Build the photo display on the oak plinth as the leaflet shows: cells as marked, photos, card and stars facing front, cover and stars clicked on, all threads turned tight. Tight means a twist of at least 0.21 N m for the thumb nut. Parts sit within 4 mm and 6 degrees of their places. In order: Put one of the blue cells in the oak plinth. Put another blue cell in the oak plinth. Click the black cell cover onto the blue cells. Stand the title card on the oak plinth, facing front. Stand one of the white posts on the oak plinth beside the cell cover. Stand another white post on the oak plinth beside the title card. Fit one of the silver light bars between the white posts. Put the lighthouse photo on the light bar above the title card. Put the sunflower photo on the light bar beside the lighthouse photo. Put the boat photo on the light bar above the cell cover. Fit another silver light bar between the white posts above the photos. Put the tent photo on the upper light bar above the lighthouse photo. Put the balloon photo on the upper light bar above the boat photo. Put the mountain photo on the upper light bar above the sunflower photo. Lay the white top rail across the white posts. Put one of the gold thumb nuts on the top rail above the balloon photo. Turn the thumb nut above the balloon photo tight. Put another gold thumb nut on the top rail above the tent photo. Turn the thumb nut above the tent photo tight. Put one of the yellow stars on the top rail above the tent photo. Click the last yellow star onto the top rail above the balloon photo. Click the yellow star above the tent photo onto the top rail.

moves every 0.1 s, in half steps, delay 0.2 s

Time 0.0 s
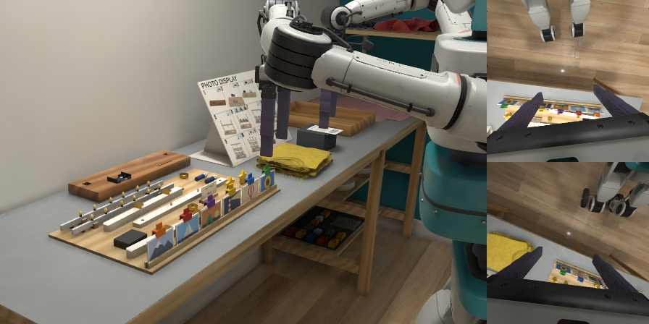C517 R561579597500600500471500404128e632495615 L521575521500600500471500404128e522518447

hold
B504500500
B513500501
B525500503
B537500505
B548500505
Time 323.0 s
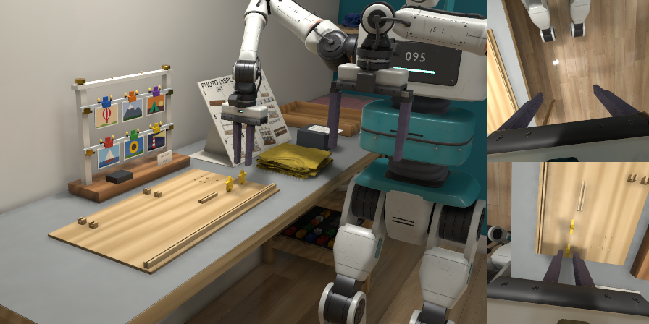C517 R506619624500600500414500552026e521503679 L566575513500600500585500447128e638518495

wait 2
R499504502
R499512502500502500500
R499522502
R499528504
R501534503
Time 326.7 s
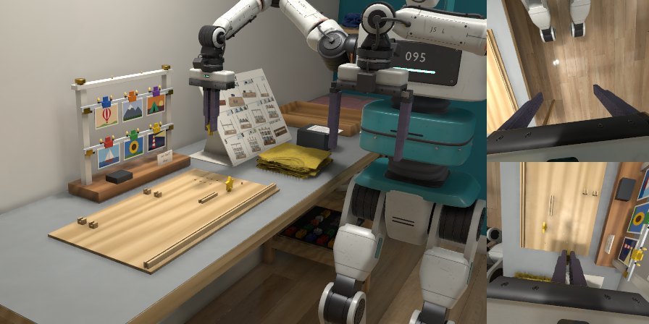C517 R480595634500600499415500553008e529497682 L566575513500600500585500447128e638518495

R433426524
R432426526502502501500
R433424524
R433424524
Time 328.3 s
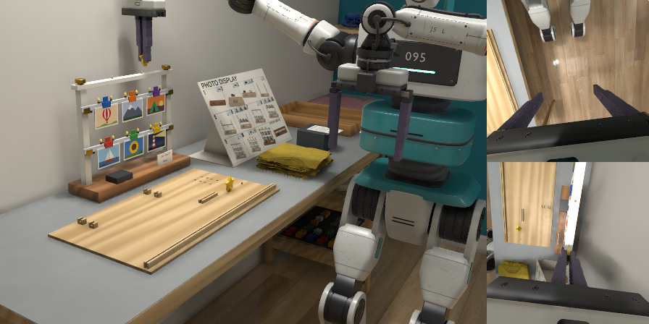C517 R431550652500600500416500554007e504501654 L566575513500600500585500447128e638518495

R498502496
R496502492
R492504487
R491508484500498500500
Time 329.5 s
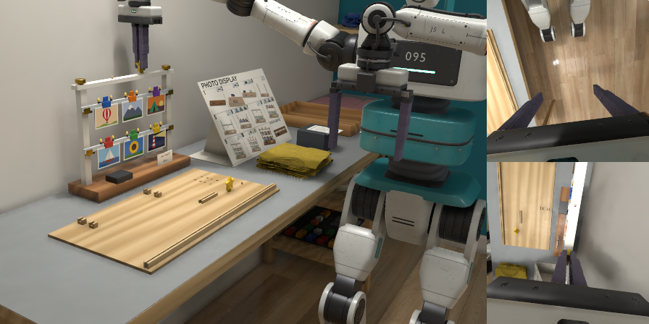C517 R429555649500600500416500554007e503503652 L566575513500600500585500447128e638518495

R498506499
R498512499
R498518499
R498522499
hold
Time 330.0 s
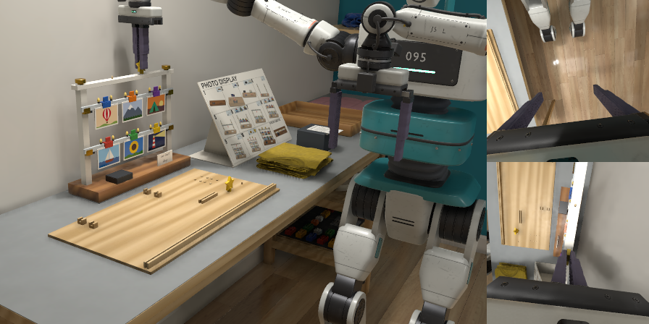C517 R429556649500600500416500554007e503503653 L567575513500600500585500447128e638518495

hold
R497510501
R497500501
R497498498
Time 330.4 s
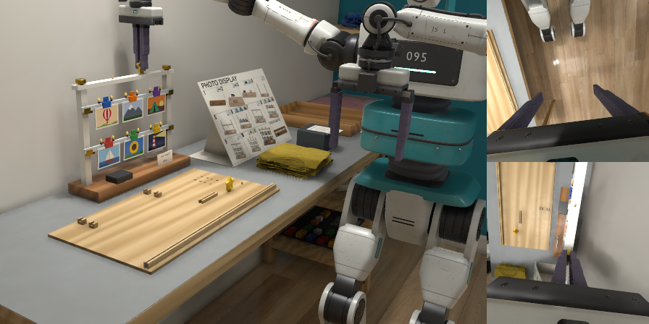C517 R430556648499600500416499554007e503503653 L567575513500600500585500447128e638518495

hold
R499498497
hold
R498498499500500500514
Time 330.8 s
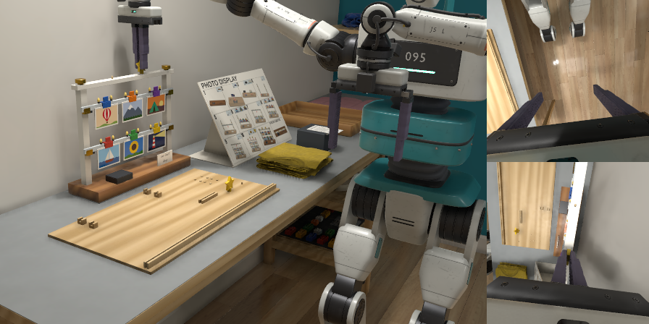C517 R429555649500600500416500554007e503503652 L566575513500600500585500447128e638518495

hold
R498500499
R498500499499500502500
hold
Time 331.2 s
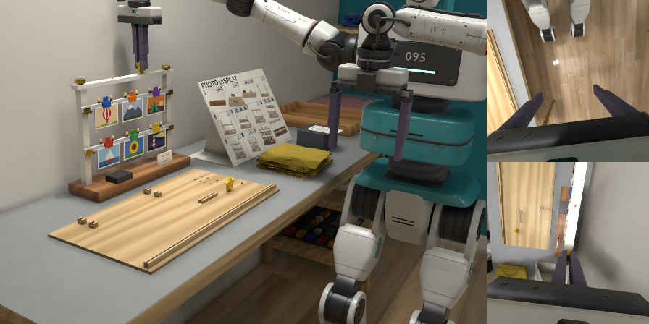C517 R429555649501600501416500554007e502503652 L566575513500600500585500447128e638518495

hold
hold
hold
R500490500
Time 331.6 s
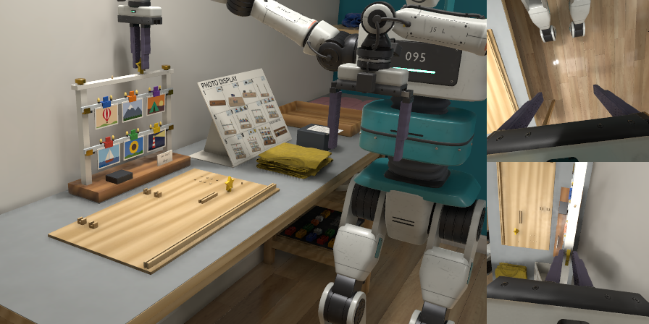C517 R429555648500600500416500554021e503503652 L566575513500600500585500447128e638518495

R501474498
R505452496
R511440495500500500504
R525450485
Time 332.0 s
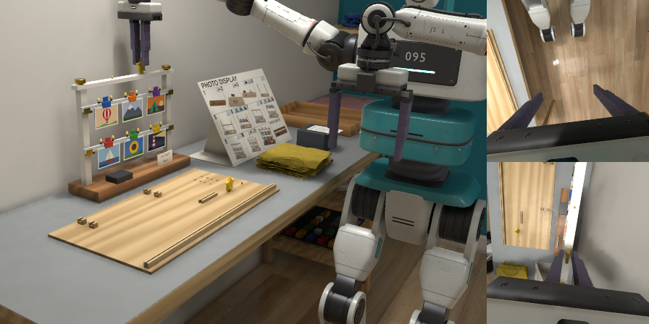C517 R429550648500600500416500554021e502502649 L566575513500600500585500447128e638518495

R539468478e536458536
R546486475
R552514473
R555540469
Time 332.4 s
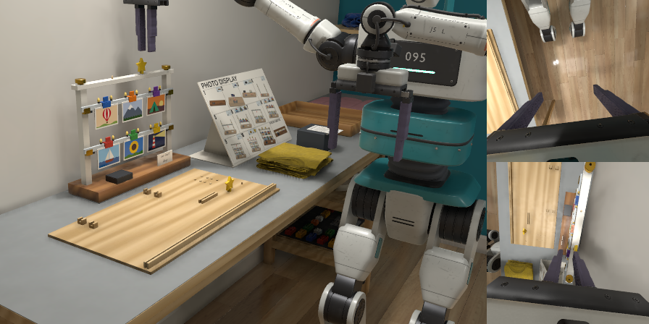C517 R436542645500600500416500554025e506496651 L566575513500600500585500447128e638518495

R558560467498498499500
R562574465
R562580465
R561580464
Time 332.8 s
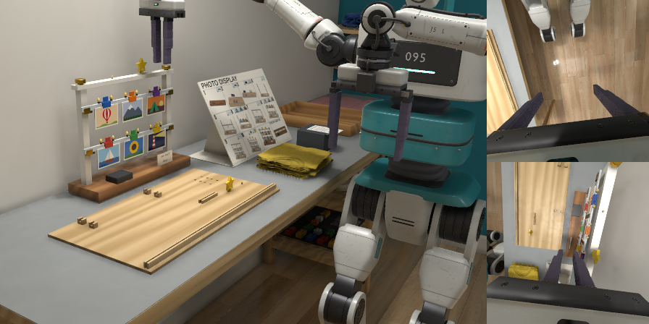C517 R448552638499600500415499553025e516494666 L566575513500600500585500447128e638518495

R561580464
R562580465501498498500
R561578467
R560578465
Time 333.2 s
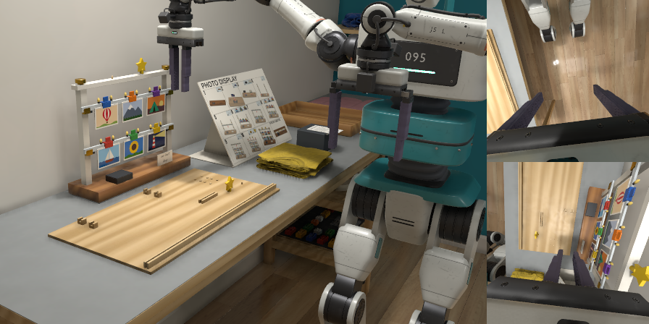C517 R463572629499600501415499553025e522496675 L566575513500600500585500447128e638518495

R560578465
R562580465
R562580465
R560578465498498499500
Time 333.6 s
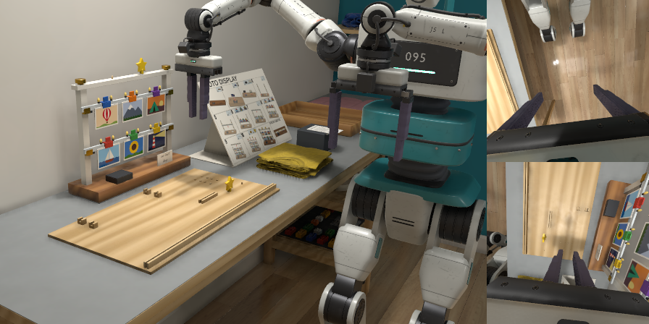C517 R477590621500600501415499553025e521497675 L566575513500600500585500447128e638518495

R560578465e473524489
R560578465
R555576469
R544568474
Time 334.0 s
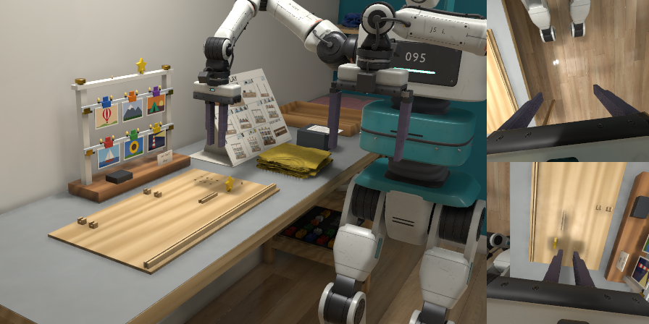C517 R488605614500600501414500552025e517500673 L566575513500600500585500447128e638518495

R528550483
R513530492
R504514498
hold
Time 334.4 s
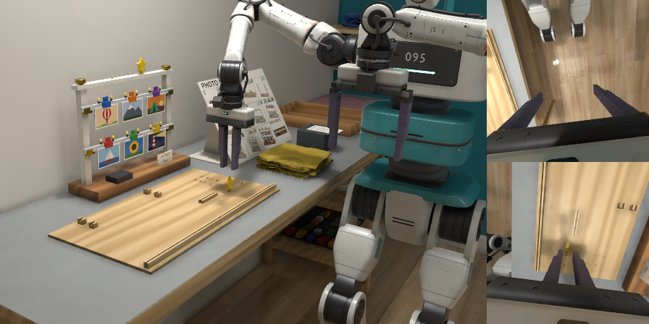C517 R497619610500600500415500552025e509508669 L566575513500600500585500447128e638518495

R500500500
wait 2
R500506500
R500514500
R500528500
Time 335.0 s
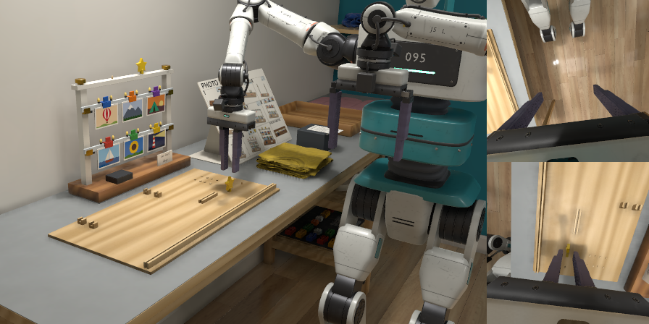C517 R497620609500600500414500552025e509509669 L566575513500600500585500447128e638518495

R500540500
R500544500
R499540502
R500526500
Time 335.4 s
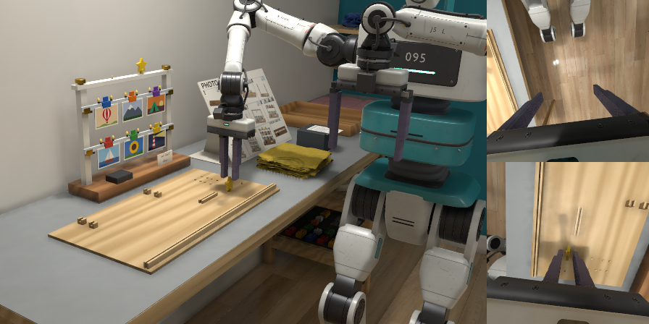C517 R497627609500600500414500552025e507513668 L566575513500600500585500447128e638518495

R500514500
R500506500
hold
hold
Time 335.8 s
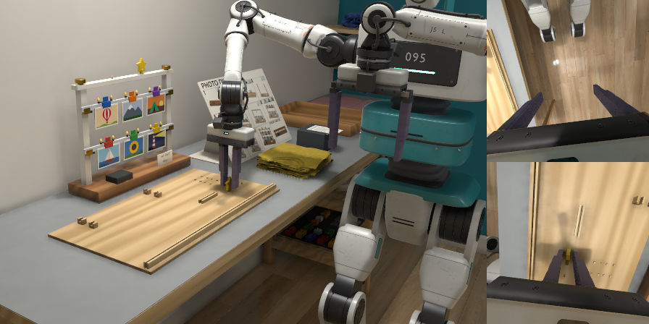C517 R497632609500600500414500552025e505518668 L566575513500600500585500447128e638518495

R500500500500500500474
hold
hold
hold
hold
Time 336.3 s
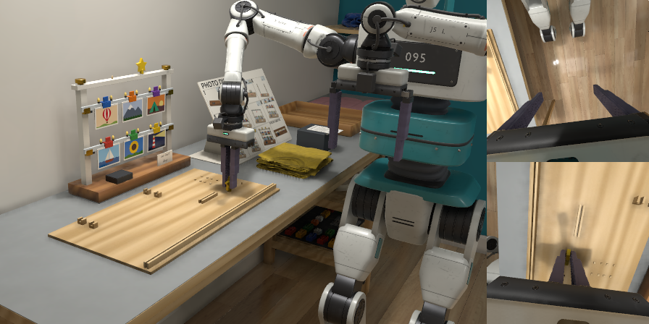C517 R497632609500600500414500552008e505518668 L566575513500600500585500447128e638518495

hold
R500494500
R500484500
R498470503
R494456508
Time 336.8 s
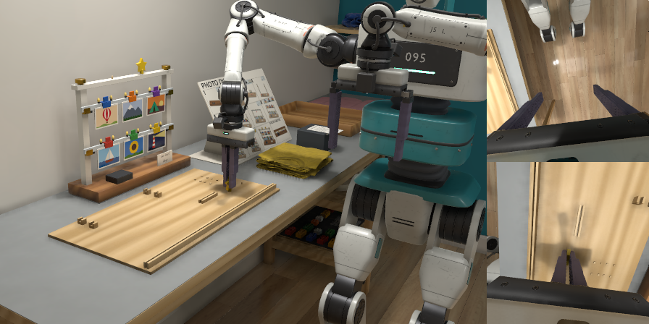C517 R497631609500600500415500552008e505516668 L566575513500600500585500447128e638518495

R485442522
R477432538
R471426550
R465424556
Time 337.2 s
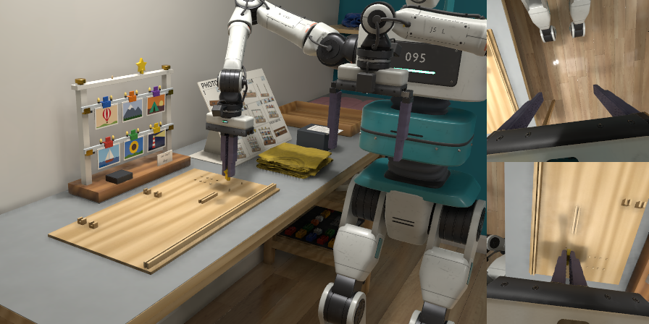C517 R495622612500600500414500552008e509508669 L566575513500600500585500447128e638518495

R462422559
R462422559
R462422559
R462422559500502500500
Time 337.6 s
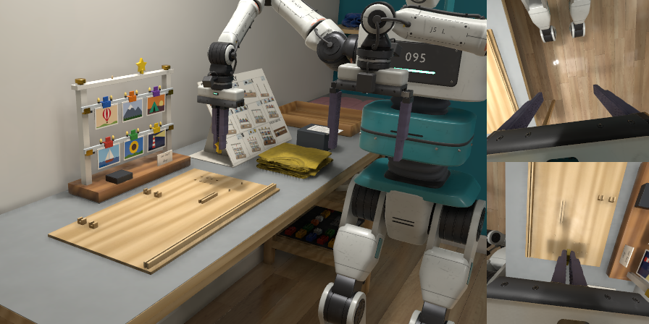C517 R487603625500600500415500552008e526493677 L566575513500600500585500447128e638518495

R462422559
R464422560
R462422559503500499500
R462422559e510510517
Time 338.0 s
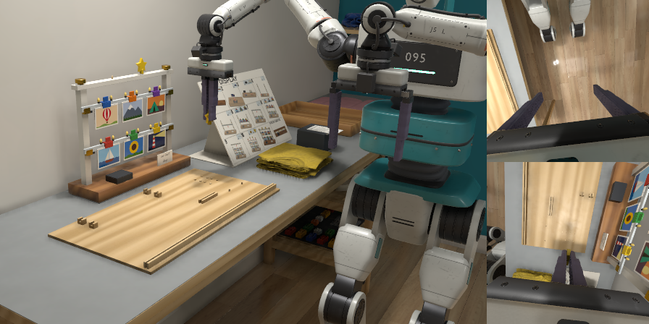C517 R479585639500600499415501553008e536491681 L566575513500600500585500447128e638518495

R464422557e504522519
R462424559e500510507
R462424559503502499500e493498496
R462422556e489492488
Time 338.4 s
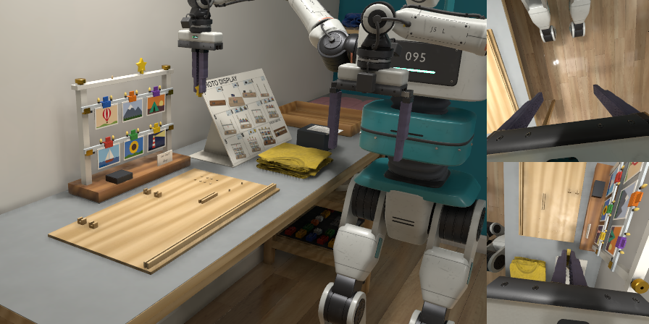C517 R471567652500600499415500553008e538493684 L566575514500600500585500447128e638518495

R462424559
R462424559
R464426557e472486469
R465430551502502501500e469484464
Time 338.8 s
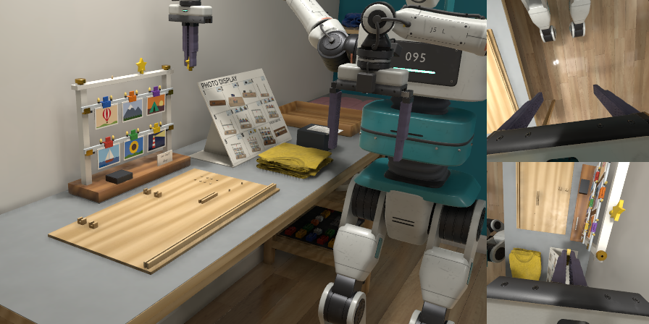C517 R463552663500600500415501553008e535492682 L566575513500600500585500447128e638518495

R474448538e472490469
R483470525
R492486512
hold
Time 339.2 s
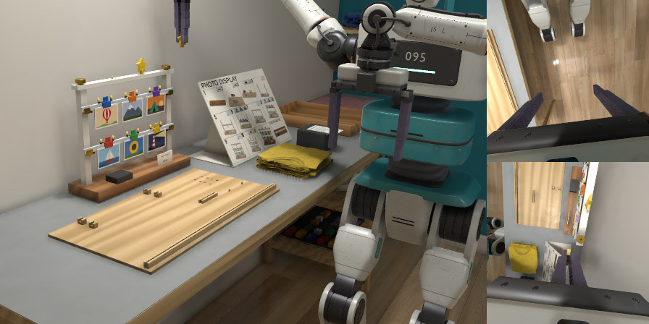C517 R456537675500600500416501554008e528490675 L566575513500600500585500447128e638518495

hold
hold
B501500500
B507500500
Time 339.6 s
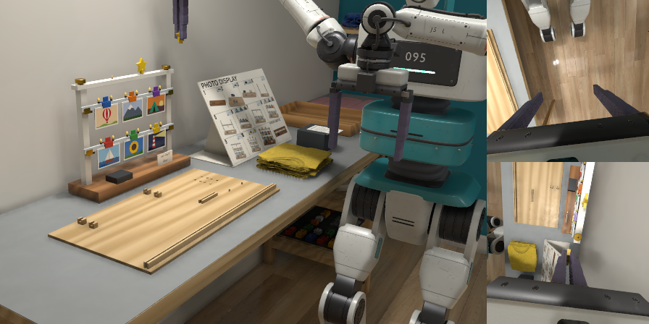C517 R456536676500600500416500554008e528489674 L566575513500600500585500447128e638518495

B519500500
B532500500
B543500501
B552500501
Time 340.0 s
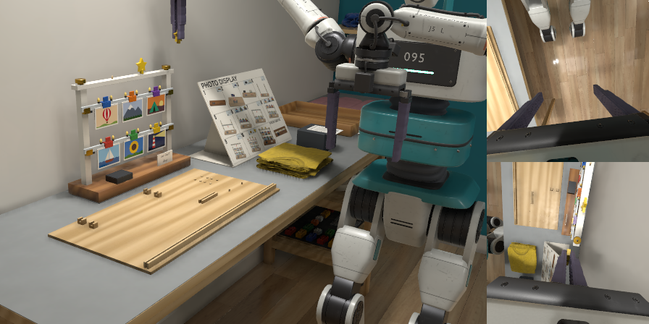C517 R453535672500600500416500554008e526489671 L564574509500600500584500446128e636518492

R498500499 B558500500
B561500500
B561500501
B559500501
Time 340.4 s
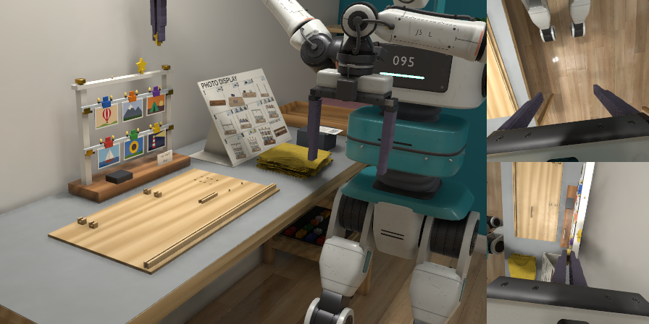C517 R438536648500600500416500554008e510489646 L549575486500600500585500447128e621518467

B553500500
B545500500
B535500501
B523500501
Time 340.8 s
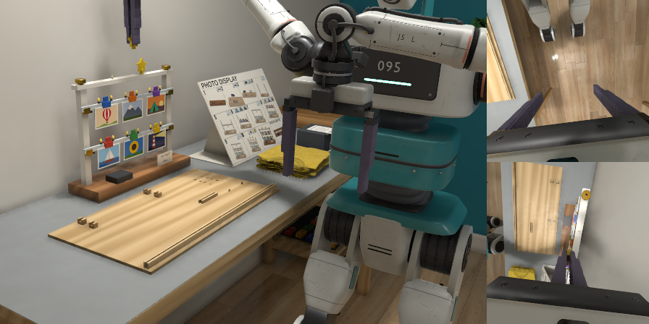C517 R425536627500600501416500554008e497489626 L536575465500600500585500447128e608518447

B510500500
hold
hold
hold
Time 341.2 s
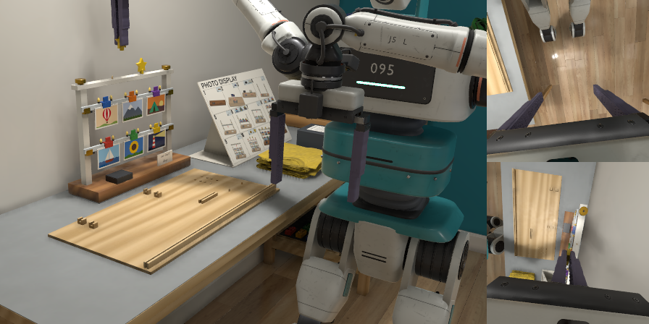C517 R422536622500600501416500554008e494489620 L533575460500600500585500447128e605518442

hold
hold
hold
R495508504
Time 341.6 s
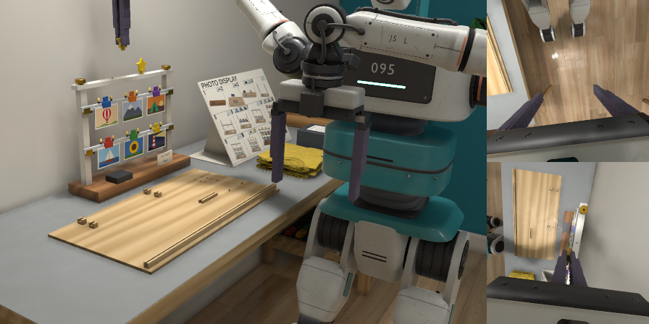C517 R422536622500600500416500554008e494489621 L533575460500600500585500447128e605518442

R490520508
R481536514
R474548516
R476550518500502500500
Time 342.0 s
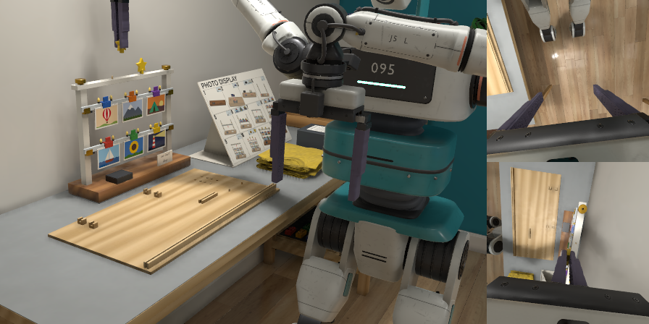C517 R420540624500600500416500554008e492492621 L533575460500600500585500447128e605518442

R482546512
R490530508
R496516502
R500506500
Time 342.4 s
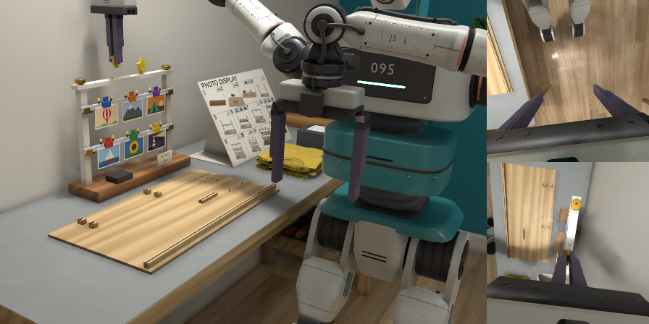C517 R416549626501600500416501554008e489496622 L533575460500600500585500447128e605518442

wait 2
R500500500
hold
R502500501
hold
R501500503
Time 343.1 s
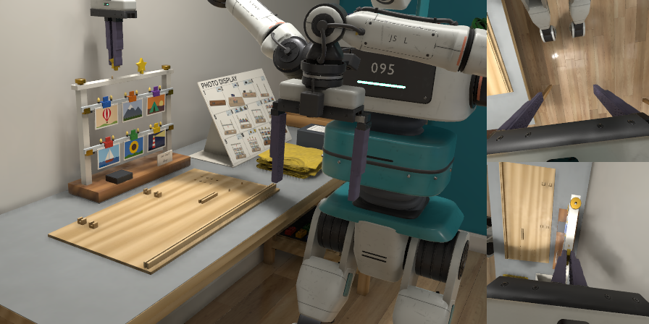C517 R415550626500600500416500554008e489496623 L533575460500600500585500447128e605518442

hold
hold
hold
R498502496
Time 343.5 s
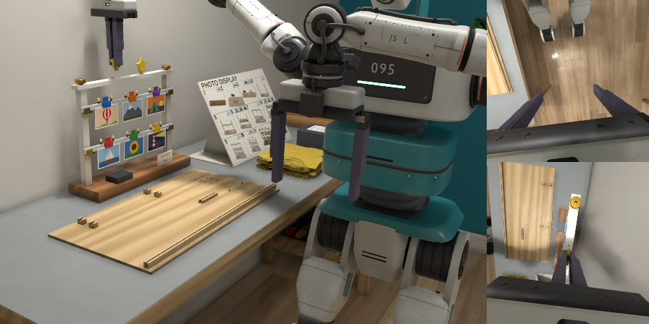C517 R416550627500600500416500554008e489496623 L533575460500600500585500447128e605518442

R494504491
R490506486
R490508483
R492512487
R494514494499498502500
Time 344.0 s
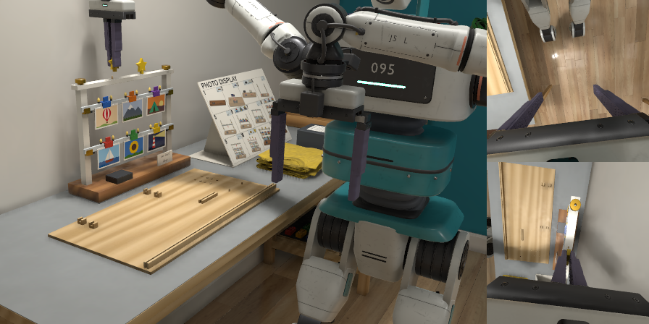C517 R415551625500600500416500554008e488497622 L533575460500600500585500447128e605518442

R498514499
R500514500
R500510500
R500506500
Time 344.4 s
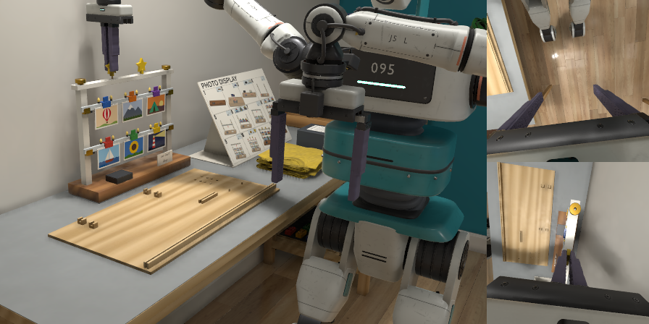C517 R413554623500600500416500554008e488498622 L533575460500600500585500447128e605518442

R500504500
hold
hold
R498506499
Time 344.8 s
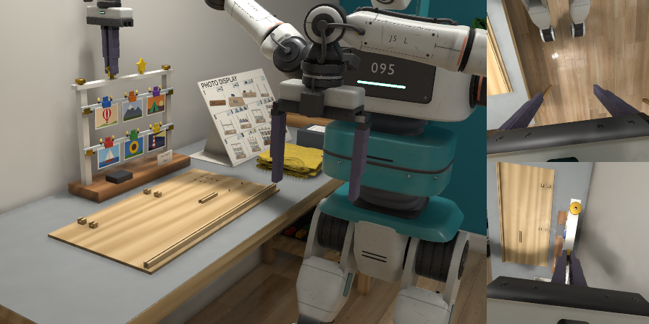C517 R413556623500600500416500554008e488498623 L533575460500600500585500447128e605518442

R498512499
R498518499
R497522498
R497524498
R497520498
R497508498
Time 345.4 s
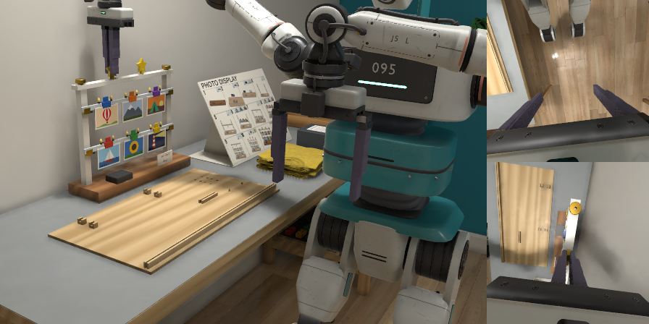C517 R413556623499600500416499554008e488498623 L534575460500600500585500447128e605518442

R497498498
R497496498
hold
hold
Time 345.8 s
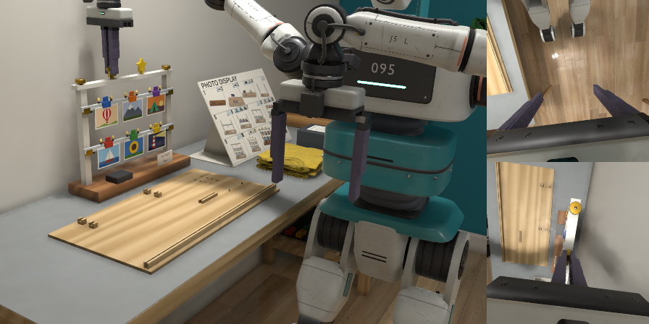C517 R413556623500600500416500554008e488498623 L533575460500600500585500447128e605518442

hold
R499498497500500500514
R499500497
hold
hold
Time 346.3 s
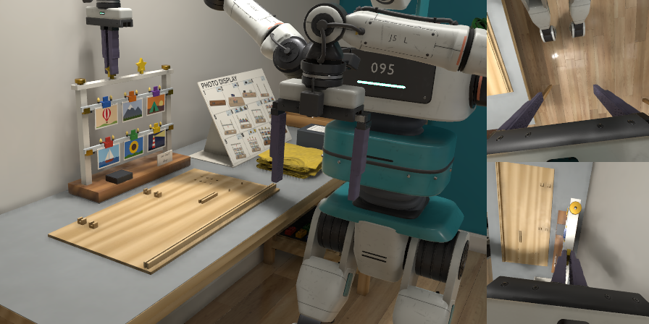C517 R413556623500600500416500554020e488498623 L533575460500600500585500447128e605518442

hold
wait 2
R500490500
R500476500
R501454498
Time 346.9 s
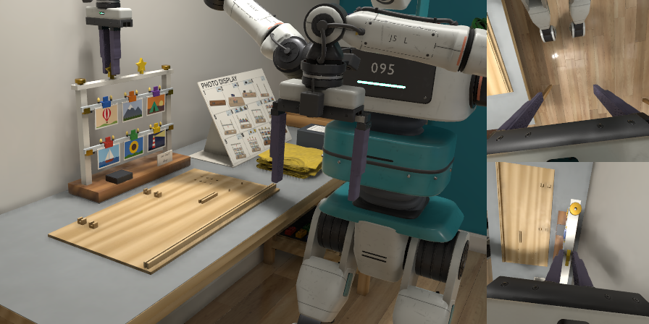C517 R413556623500600500416500554022e487498622 L533575460500600500585500447128e605518442

R502438494500496500540
R510438482500484500540
R519448465500472500540
R530468445500458500540
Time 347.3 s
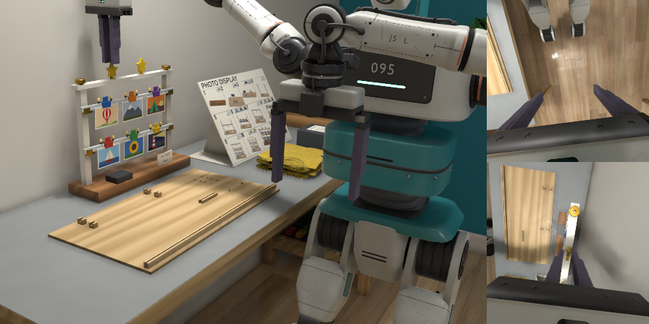C517 R413546623500600500415500553022e486495619 L533575460500600500585500447128e605518442

R536492433500448500528
R535520430498446499500
R534544431498448499500
R533558433498448499500
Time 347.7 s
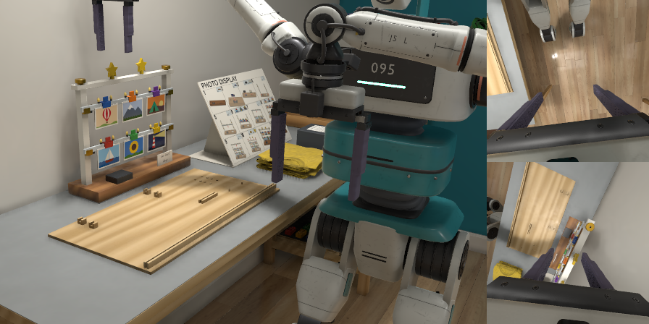C517 R420540609500600501402499520070e493491621 L533575460500600500585500447128e605518442

R535564434498448499500
R536566433498450499500
R536564433498450499500
R535564434498450499500
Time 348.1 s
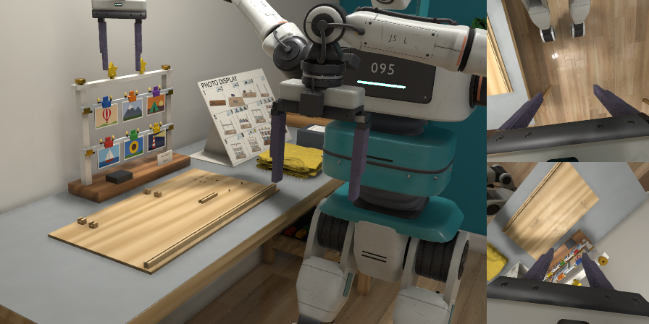C517 R428553595500600501402500480070e495495627 L533575460500600500585500447128e605518442

R535564434498450499500
R534564436498450499500
R532564435498450499500
R534562436498450499500
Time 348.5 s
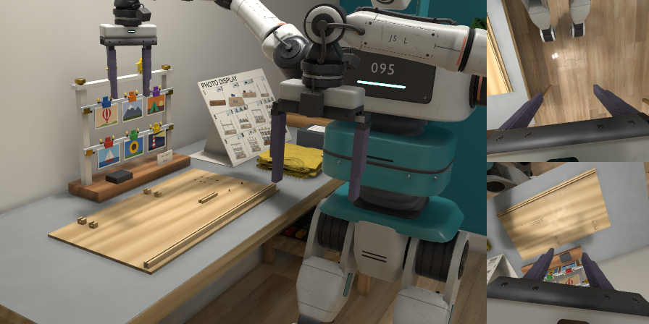C517 R435567580500600500417500444070e492500628 L533575460500600500585500447128e605518442

R530558441500454500500
R522542457500468500500
R514526473498480499500
R508512488498490499500
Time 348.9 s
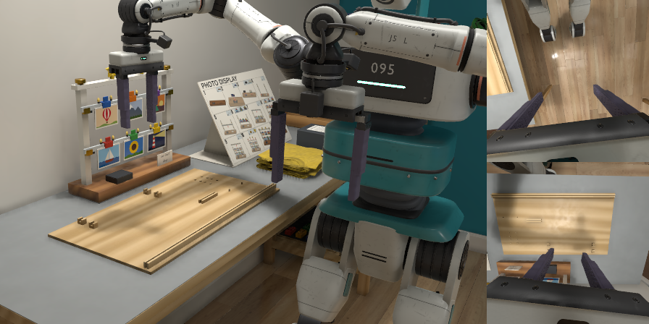C517 R442579568500600501439500421070e487505627 L533575460500600500585500447128e605518442

hold
hold
hold
R498492511500508500500
